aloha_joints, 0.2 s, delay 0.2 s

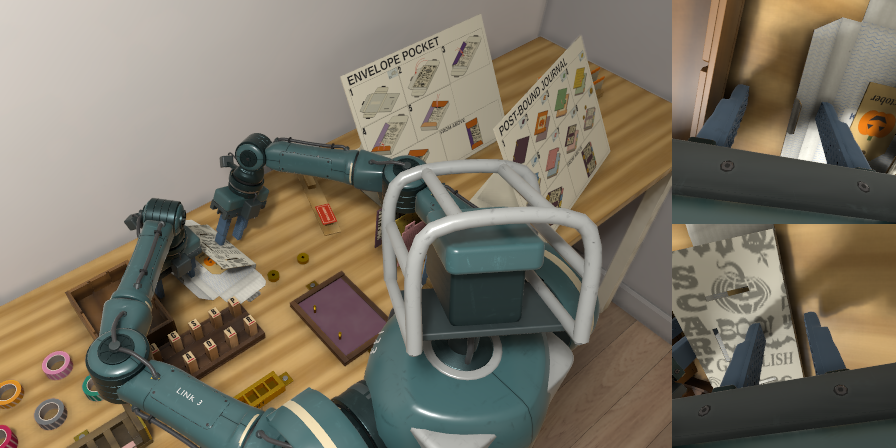R joints 93 1 -97 38 114 -73 26, 620 29 36, 4 38 -92, 14 -92 -37, 38. L joints 91 27 -93 69 85 -84 50, 600 172 14, 14 3 -99, 13 -99 -1, 63. Torso joints 244. Base. Camera -224 403 1010, 54 -42 -72, -62 -79 0
[1.596, 0.474, -1.615, 1.210, 1.487, -1.461, 0.875, 0.58, 1.625, 0.015, -1.690, 0.660, 1.998, -1.279, 0.454, 0.34, 0.244, 0.000, 0.000, 0.000]

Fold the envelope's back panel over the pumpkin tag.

[1.589, 0.464, -1.624, 1.200, 1.480, -1.459, 0.876, 0.58, 1.604, -0.011, -1.687, 0.638, 1.984, -1.266, 0.456, 0.34, 0.243, 0.000, 0.000, 0.000]
